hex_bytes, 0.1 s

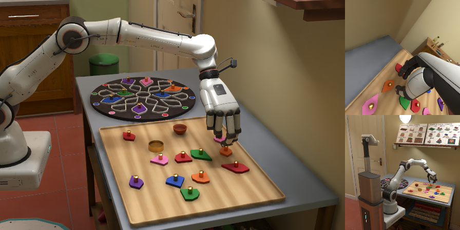R 183 711 1324, 0 100 1, 41 1 -91, 33, tips 22 40 176, 34 94 178, 9 94 177, -14 57 94, -31 55 85. Base. Camera 789, 1 43 90, 100 -2 0

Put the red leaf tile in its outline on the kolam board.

80093181F800800800C17800800800800800800800800800800800800800800800800800800
